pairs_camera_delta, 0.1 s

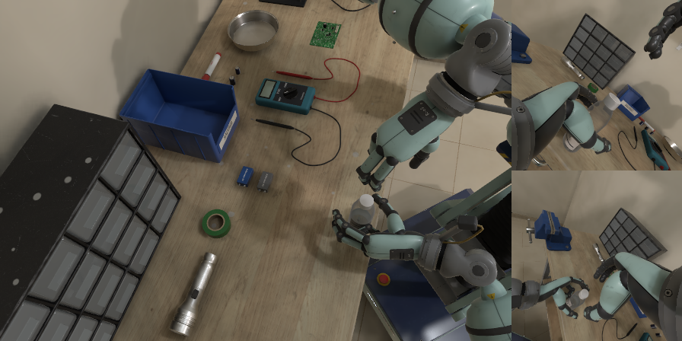R 222 2 588, 11 48 87, -91 40 -10, 60, tips 15 9 124, 23 84 125, 7 85 125, -10 41 66. L 201 75 729, -34 -59 73, 91 -41 10, 72, tips 15 -3 125, 24 -90 125, 6 -90 125, -10 -40 66. Camera 771, -12 -48 -87

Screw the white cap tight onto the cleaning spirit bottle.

R: position x=+0 y=+0 z=+0 thumb thumb_x=+0 thumb_y=+0 thumb_z=+0 index index_x=+0 index_y=+0 index_z=+0 middle middle_x=+0 middle_y=+0 middle_z=+0 ring ring_x=+0 ring_y=+0 ring_z=+0 | L: position x=+5 y=+9 z=-10 grip=+1 thumb thumb_x=+0 thumb_y=+0 thumb_z=+0 index index_x=+0 index_y=+0 index_z=+0 middle middle_x=+0 middle_y=+0 middle_z=+0 ring ring_x=+0 ring_y=+0 ring_z=+0
